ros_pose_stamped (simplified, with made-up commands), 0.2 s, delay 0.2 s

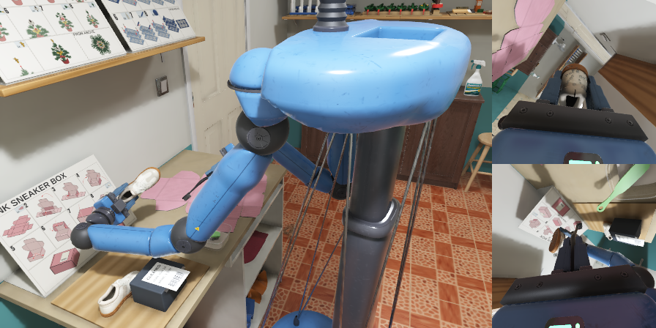R 411 24 240, 60 60 -53, -78 27 -57, 9. L 621 212 202, 32 -95 4, 49 20 85, 45. Base. Camera -282 793 807, 51 -73 -46, -83 -56 -3
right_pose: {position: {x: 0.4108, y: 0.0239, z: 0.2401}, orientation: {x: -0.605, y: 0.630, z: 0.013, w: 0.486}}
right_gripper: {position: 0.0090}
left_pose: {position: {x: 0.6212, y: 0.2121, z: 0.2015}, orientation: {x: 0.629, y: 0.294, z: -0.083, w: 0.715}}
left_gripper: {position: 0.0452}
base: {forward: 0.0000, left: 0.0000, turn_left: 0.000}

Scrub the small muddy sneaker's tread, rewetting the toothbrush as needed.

right_pose: {position: {x: 0.3462, y: 0.0234, z: 0.1897}, orientation: {x: -0.777, y: 0.416, z: -0.096, w: 0.463}}
right_gripper: {position: 0.0000}
left_pose: {position: {x: 0.6211, y: 0.2119, z: 0.2018}, orientation: {x: 0.628, y: 0.295, z: -0.083, w: 0.715}}
left_gripper: {position: 0.0353}
base: {forward: 0.0001, left: 0.0001, turn_left: 0.000}
